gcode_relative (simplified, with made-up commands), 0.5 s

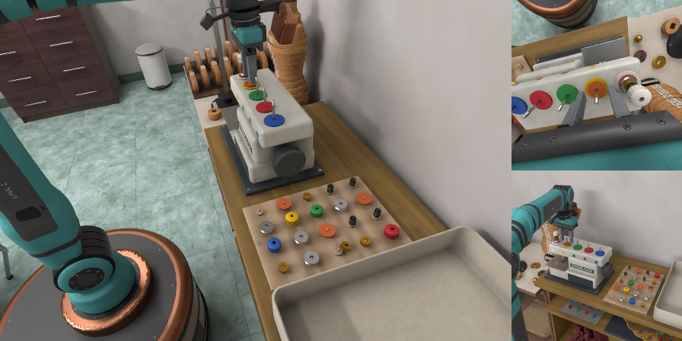R 619 12 200, 0 0 -100, 22 98 0, 41. Camera 300 -634 530, 32 67 -67, 87 -49 -8

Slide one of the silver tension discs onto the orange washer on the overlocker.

G91 G1 X-29.0 Y-60.7 Z39.7 A0.0 B0.0 C0.0 S37.0
